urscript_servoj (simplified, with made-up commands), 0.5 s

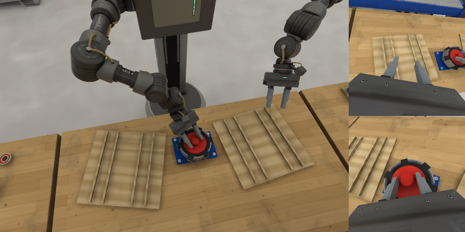R joints 95 18 -115 97 -31 -32 -52, 659 -32 82, 64 36 -68, 50 -87 0, 47. L joints 110 54 -112 117 -47 -23 -50, 617 292 190, 68 -20 -71, -28 -96 0, 43. Torso joints 740. Base. Camera 939 -155 833, -48 7 -87, 19 98 -2
right: servoj([1.6500, 0.3144, -2.0117, 1.6874, -0.5408, -0.5590, -0.9003])
right: rq_move(147)
left: servoj([1.9186, 0.9387, -1.9518, 2.0340, -0.8181, -0.4058, -0.8667])
left: rq_move(154)
set_torso([0.740])
set_base([0.000, 0.000, 0.0000])

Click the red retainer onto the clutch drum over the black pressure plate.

right: servoj([1.7123, 0.3411, -1.9769, 1.7502, -0.6113, -0.5487, -0.8455])
right: rq_move(142)
left: servoj([1.9192, 0.9390, -1.9517, 2.0358, -0.8188, -0.4068, -0.8656])
set_base([0.000, 0.000, 0.0004])
